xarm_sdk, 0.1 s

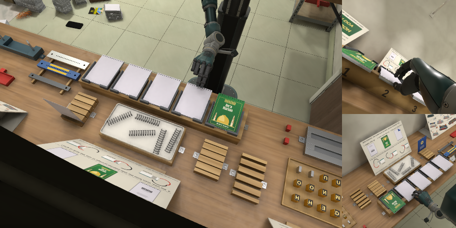R 369 -14 80, 81 0 -59, 59 0 81, 12, tips 15 33 124, 24 59 126, 7 60 125, -10 40 66, -21 39 59. Base. Camera 935 83 817, -46 -18 -87, -38 93 1
arm.set_servo_cartesian([368.7, -13.5, 79.9, 125.8, 0.0, 90.0])
arm.set_gripper_position(102)
arm.move_thumb(14.9, 33.0, 124.3)
arm.move_index(24.1, 59.4, 125.6)
arm.move_middle(6.6, 59.7, 125.3)
arm.move_ring(-9.8, 40.0, 66.0)
arm.move_little(-21.2, 39.1, 59.2)
base.move(0.0, 0.0, 0.0)

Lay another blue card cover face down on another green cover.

arm.set_servo_cartesian([366.8, -14.0, 80.8, 125.6, 0.0, 89.9])
arm.set_gripper_position(87)
arm.move_thumb(15.0, 34.3, 124.3)
arm.move_index(24.0, 59.4, 125.6)
arm.move_ring(-9.9, 40.2, 65.4)
arm.move_little(-21.0, 39.1, 59.2)
base.move(0.1, 0.0, 0.0)
